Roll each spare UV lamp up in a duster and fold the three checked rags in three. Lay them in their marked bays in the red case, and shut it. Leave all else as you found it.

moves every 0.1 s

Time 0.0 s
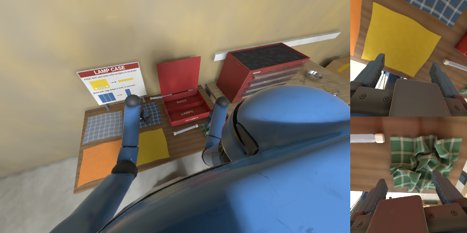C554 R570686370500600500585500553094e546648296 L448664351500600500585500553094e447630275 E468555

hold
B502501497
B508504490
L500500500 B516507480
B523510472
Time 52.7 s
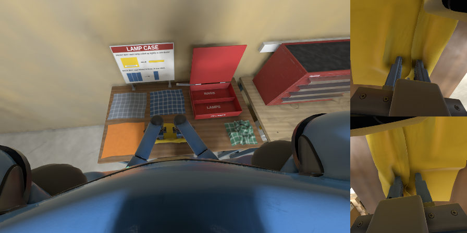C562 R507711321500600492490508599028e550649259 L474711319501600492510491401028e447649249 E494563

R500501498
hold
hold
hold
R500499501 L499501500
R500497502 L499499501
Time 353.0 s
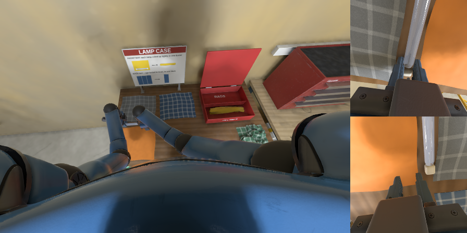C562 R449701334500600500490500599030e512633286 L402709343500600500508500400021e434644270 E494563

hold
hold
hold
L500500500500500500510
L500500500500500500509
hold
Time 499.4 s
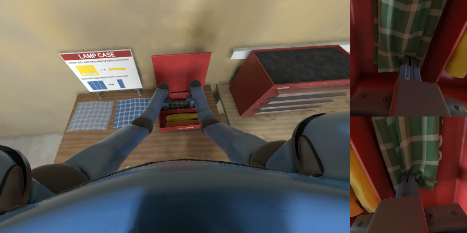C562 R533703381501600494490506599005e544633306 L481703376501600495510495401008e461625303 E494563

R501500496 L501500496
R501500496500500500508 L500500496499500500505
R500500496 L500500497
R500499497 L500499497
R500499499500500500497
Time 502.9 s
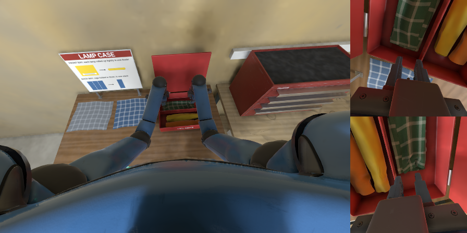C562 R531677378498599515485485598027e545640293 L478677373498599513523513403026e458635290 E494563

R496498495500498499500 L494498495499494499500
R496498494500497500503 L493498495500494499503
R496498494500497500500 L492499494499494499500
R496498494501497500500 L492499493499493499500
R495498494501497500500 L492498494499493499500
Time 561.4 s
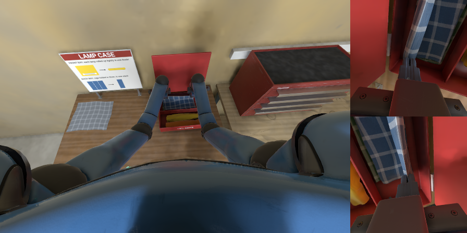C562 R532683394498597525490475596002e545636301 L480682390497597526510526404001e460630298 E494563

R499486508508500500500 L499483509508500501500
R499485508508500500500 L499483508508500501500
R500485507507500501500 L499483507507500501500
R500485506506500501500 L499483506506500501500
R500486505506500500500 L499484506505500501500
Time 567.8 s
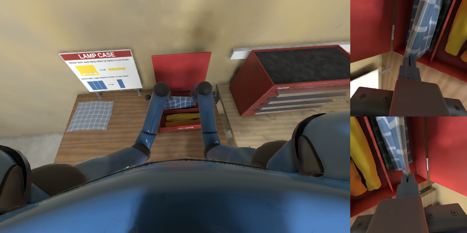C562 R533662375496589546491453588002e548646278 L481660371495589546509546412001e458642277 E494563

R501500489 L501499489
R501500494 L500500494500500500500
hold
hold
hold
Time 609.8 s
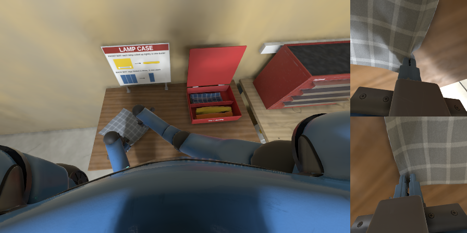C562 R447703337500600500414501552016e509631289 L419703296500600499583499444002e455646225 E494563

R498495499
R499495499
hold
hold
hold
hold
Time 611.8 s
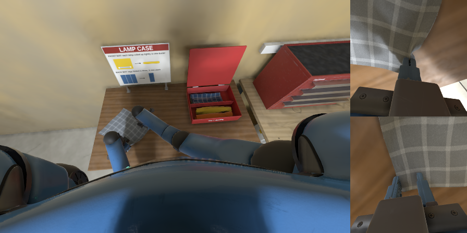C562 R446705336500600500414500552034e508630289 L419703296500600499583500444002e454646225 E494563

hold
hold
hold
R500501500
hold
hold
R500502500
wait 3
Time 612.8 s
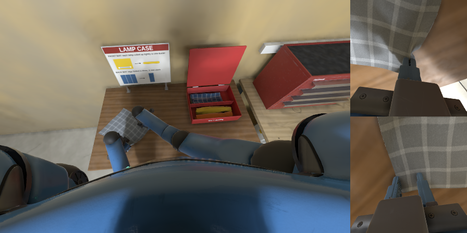C562 R446705337500600500414500552034e508630289 L419703296500600499583500444002e454646225 E494563

R500501500499501500490
R500501500499501500490
R501501500500500500490
R501501499
hold
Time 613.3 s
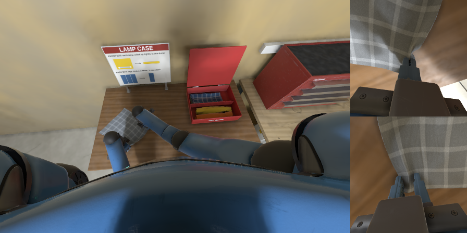C562 R446705336500600500415500552024e508630289 L419703296500600499583500444002e454646225 E494563

hold
R500502500500500500490
R500501500500500500490
R501501500500500500490
hold
R500501500500500500503
hold
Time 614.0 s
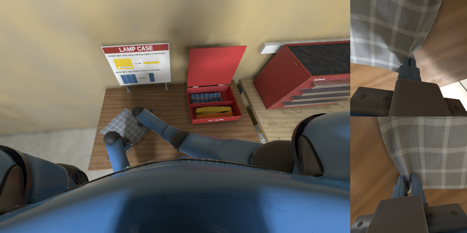C562 R446705336500600500415500552014e508630289 L419703296500600499583500444002e454646225 E494563

R500501500500500500494
hold
R500501500499500500492
hold
R500501500500500500500
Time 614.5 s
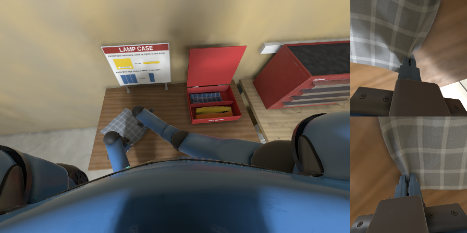C562 R446705336500600499415501552008e508630289 L419703296500600499583500444002e454646225 E494563

hold
R501501499500500500495
hold
hold
R500501500
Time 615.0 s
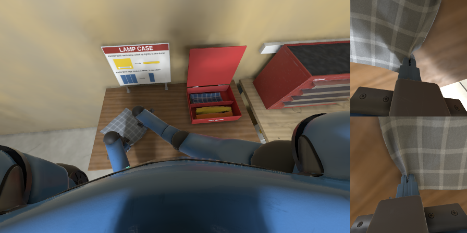C562 R446705336500600499415500552002e508630289 L419703296500600499583500444002e454646225 E494563

hold
hold
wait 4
R506493501500504501500 L499493504500504500500
R511485501501509501500 L498486507500508501500
R514481502501510501500 L498483509501510501500
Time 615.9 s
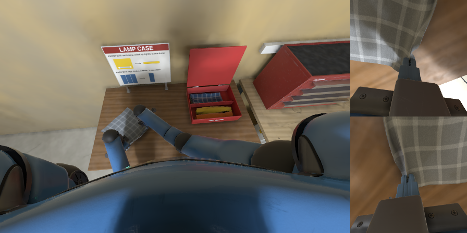C562 R449701336499600500419499559002e511633287 L418699297499600500578500438002e454647226 E494563

R515480503501511501500 L499482511501510501500
R515480503501511501500 L500482512501510502500
R515480503502511501500 L500482513502510502500
R516479504502511502500 L501482514502510502500
R517479504503511502500 L503482516502510502500
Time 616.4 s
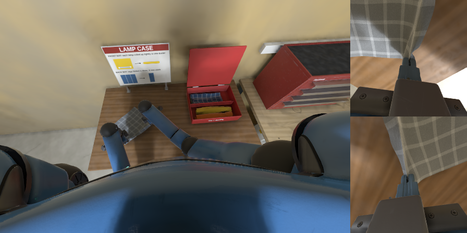C562 R458690338495600504434494575002e519638283 L419689305497600504564505424002e451648230 E494563

R519479505503512502500 L505481518503510503500
R520479506504512502500 L506481518504510503500
R520479507505511502500 L508481520504510503500
R521479508505511502500 L509481521505510504500
R521478509506511502500 L509480522505510504500
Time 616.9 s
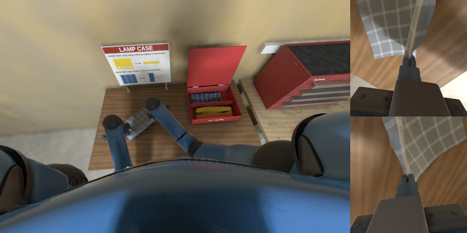C562 R468678341492599513452484586002e527642280 L423678316492599513548515414002e447649236 E494563

R520478510506510502500 L509480522505509503500
R519478511506509502500 L510479522506508503500
R519478511506508502500 L511478522506507503500
R519478511507507502500 L511477522506507503500
R518477513507507502500 L511476522507506503500
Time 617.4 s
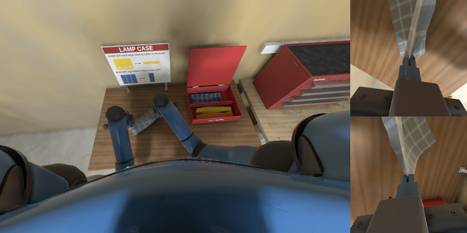C562 R478665347489596526467472590002e532644277 L430666329490596526533527410002e445649244 E494563

R517476514507507501500 L511476522507506503500
R517476514508507501500 L510476522507506503500
R517477514508506501500 L511477523508505503500
R517477514508505501500 L511477523508505502500
R517476515508505501500 L512476522508504502500
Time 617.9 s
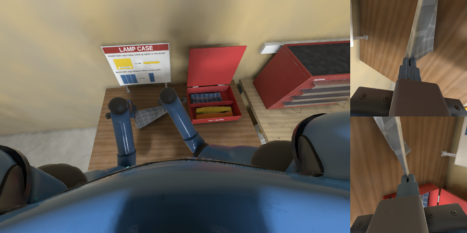C562 R486652354489591540478458588002e534644278 L437653341490591540522541412002e444648254 E494563

R517476516508505501500 L512476522507504502500
R517477516508505501500 L513477522507504502500
R517477517507504501500 L513478521507503502500
R518477517507503500500 L513477520507502502500
R518477517507503500500 L514477520507502502500
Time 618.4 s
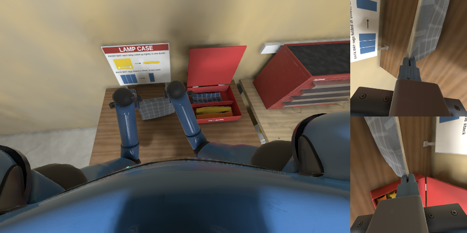C562 R495640362490584553485446583002e534643281 L445640353491585552515553416002e446647264 E494563

R518477517507503500500 L514477520506502501500
R518478517506503500500 L514477520506501501500
R517478516506503500500 L514478519506501501500
R517479516506502500500 L514480519506501501500
R518480516506502500500 L514481518505501501500
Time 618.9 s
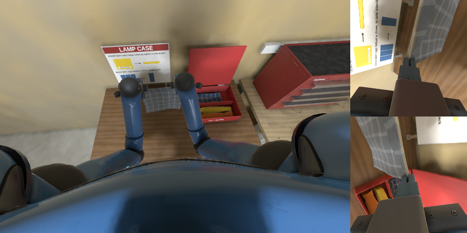C562 R504628370491578562489437577002e535642286 L453628364492579561511562422002e450643275 E494563

R518481516505502500500 L515482517505501501500
R519484515504502500500 L515484516504501501500
R519486514504502500500 L515486515503500501500
R519488514 L516488515503500501500
R520489514502501499500 L516490514503500501500
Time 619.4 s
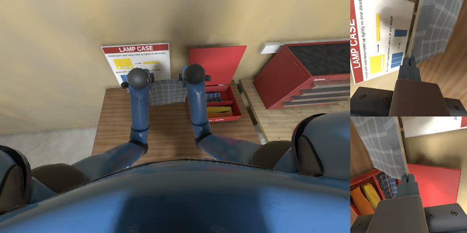C562 R514620378492574567492433574002e537640292 L463621372492574566508567426002e455639284 E494563

R520491513502501499500 L517491513502500500500
R520492512502501500500 L517492512502500500500
R520493511502501500500 L517493511
R520494510 L516495511501500501500
R519495510501501499500 L515495510
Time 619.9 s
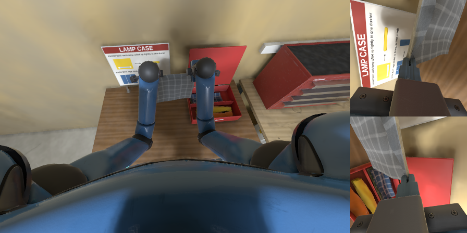C562 R524616383492572569493431572002e540638296 L473617378493573568507569428002e460635289 E494563

R517496510 L513496508
R510497506 L508498505
hold
R501499501
hold
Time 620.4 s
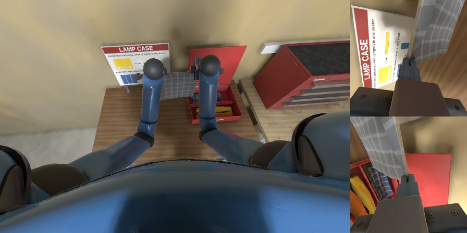C562 R527615385493572569493431572002e542637298 L476616380493573568507569428002e462634291 E494563

hold
hold
B500499500
B501492500
B503481500
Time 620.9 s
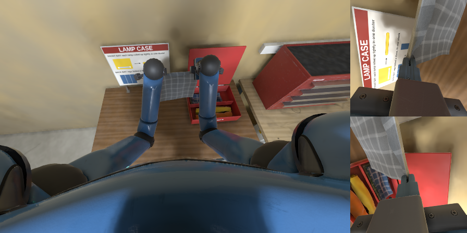C562 R528615385493572569493431572002e543637298 L477616380493573568507569428002e463634291 E494563

B506468499
B508458499
B509449499
B510443499
B510441499
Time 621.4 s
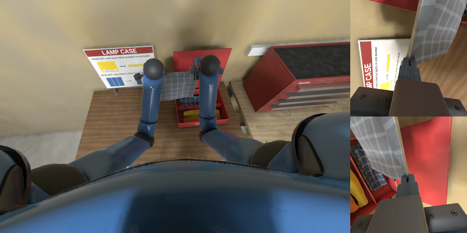C562 R527616385493572569493431572002e538637297 L476616380493573568507569428002e459634290 E494563

B510442499
B509446499
R499499500 B508452499
B507460499
B505469499
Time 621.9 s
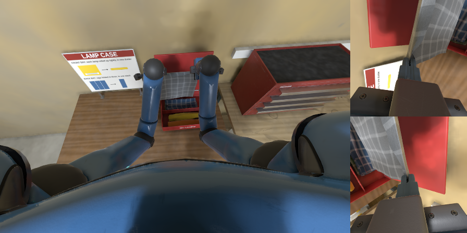C562 R527616385492572569493431572002e539637298 L476616380493573568507569428002e459634290 E494563

B503481499
hold
hold
hold
hold
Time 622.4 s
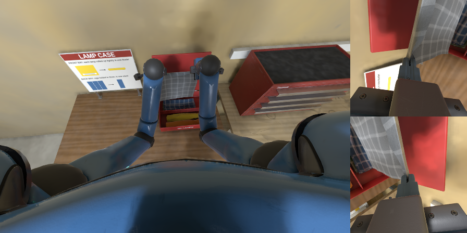C562 R528615385493572569493431572002e544637299 L477616380493573568507569428002e464634291 E494563

hold
hold
R503500500500500500500 L503500500500500500500 B500500500
hold
hold
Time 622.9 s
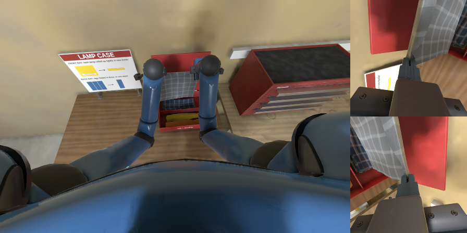C562 R527615385493572569493431572002e542637298 L477616380494573568507569428002e462634291 E494563

hold
R500500501
hold
hold
hold
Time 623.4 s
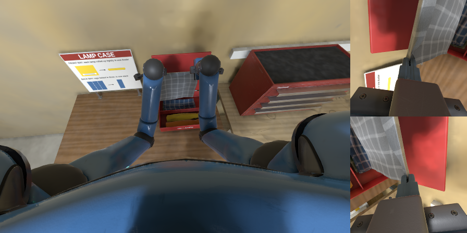C562 R527615385493572569493431572002e542637298 L477616380494573568507569428002e462634291 E494563

L498500500
hold
hold
hold
hold
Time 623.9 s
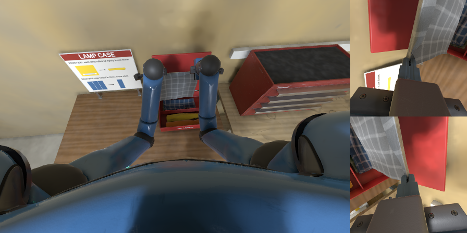C562 R527615385493572569493431572002e542637298 L477616380494573568507569428002e462634291 E494563

R504501507 L503500507
R506502513500501500500 L506501513500500501500
R507504516 L507503516
R508506516 L507505517501500500500
R507507514501501500500 L506506516501501500500
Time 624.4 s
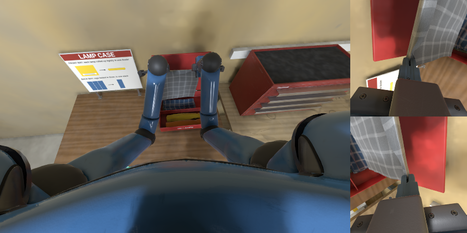C562 R531618392493572569494431572002e544636300 L480617387494572569506569428002e464631294 E494563

R505508512 L504509513
R503511509 L502512510
R502513507500501500500 L501514508
R502516505 L500517507500501500500
R501517504 L500519506
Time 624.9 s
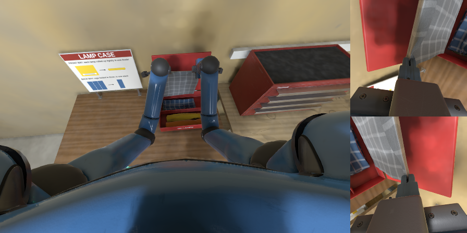C562 R532625397494572569495431572002e545637299 L482625393495572569505569428002e463632294 E494563

R501517503 L500518504
R501516501500501500500 L500515502
R500509500 L499509500
R500502499
hold
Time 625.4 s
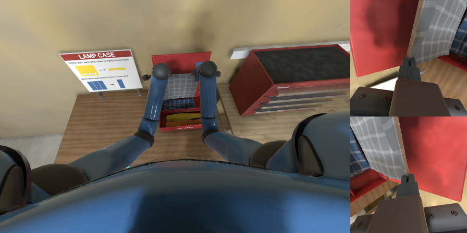C562 R532631397494572569495431572002e545639296 L482630393495572569505569428002e462634291 E494563

hold
hold
hold
hold
hold
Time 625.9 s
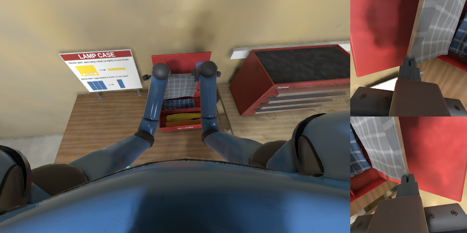C562 R532631397494572569495431572002e545639296 L482630393495572569505569428002e462634291 E494563

hold
hold
L500500500
hold
hold
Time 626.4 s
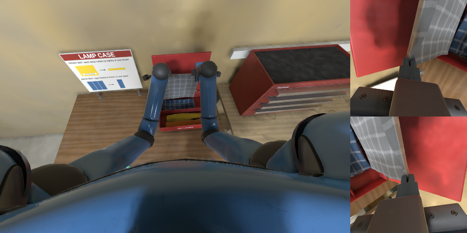C562 R532631397494572569495431572002e545639296 L482630393495572569505569428002e462634291 E494563

hold
hold
hold
hold
R501502496 L500502496
R501504493 L500504492
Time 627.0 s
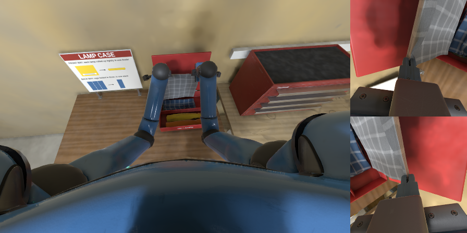C562 R532631396494572569495431572002e545639295 L482631393495572569505569428002e462634291 E494563

R501505491499500500500 L500506491499500500500
R501507490498500499500 L501507490498500500500
R501510491498500499500 L501509490498500500500
R501511492498500500500 L501511491498499500500
R501511492498500500500 L501512491498499500500
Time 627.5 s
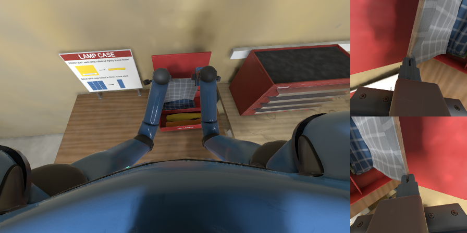C562 R533636392495574567495433574002e546641291 L482635388495574567506567426002e461636287 E494563

R502512491497499500500 L501512491497500500500
R501511491497499500500 L500511490497500500500
R501510492497500500500 L500511490497499500500
R501510492497500499500 L501510491497499500500
R501510492498500499500 L501509492497500500500
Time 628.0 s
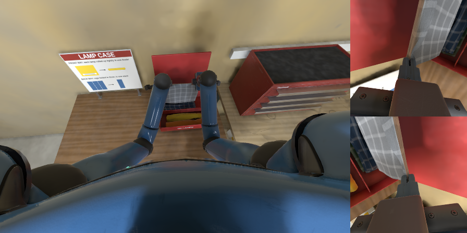C562 R533642387494578562494437578002e547643287 L483642383494578562507563422002e461638283 E494563

R501509493498500500500 L500509493497500500500
R501507495497500500500 L500507494
R501504497 L500504496499500500500
hold
hold
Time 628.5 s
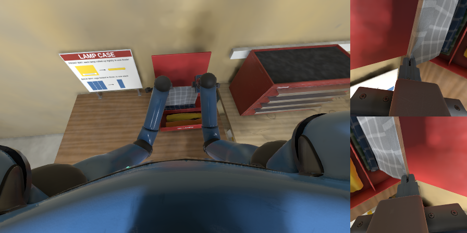C562 R534645385494580560493440580002e547644285 L483645380495580560507560420002e460639282 E494563

hold
hold
hold
hold
hold
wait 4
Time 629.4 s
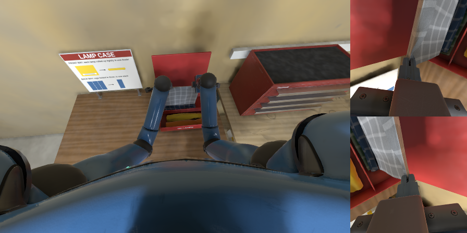C562 R534645385494580560493440580002e547644285 L483645380495580560507560420002e460639282 E494563

R500495501501500500500 L500496501
R500491502502500500500 L499492503501500500500
R500490503 L499489504502500500500
R500490504502501500500 L499489504502500501500
R499488505503501500500 L499488504502500501500
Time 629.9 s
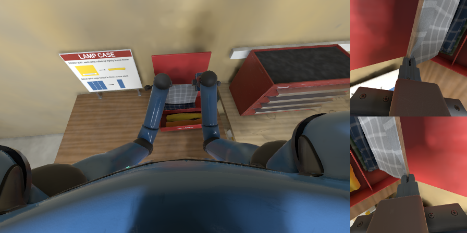C562 R533641386494578562494438578002e547643287 L483641382495579562506562422002e461638284 E494563

R499487505503500500500 L499487505503500500500
R500486506502500500500 L498487507503500500500
R500486506503501500500 L498487507503500501500
R499485507504501500500 L498485507503500501500
R499484507504501500500 L498484508504501500500
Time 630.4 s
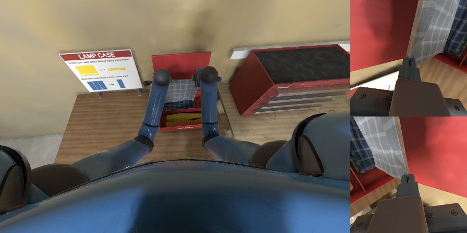C562 R533634390495575566494434575002e546641291 L482633385494575566506566425002e462636287 E494563

R499485507503500501500 L498485509504501500500
R498488509503500501500 L498488509503500501500
R499494512502501500500 L498494512
R499500513 L498499515501501500500
R499503512500501500500 L498503514
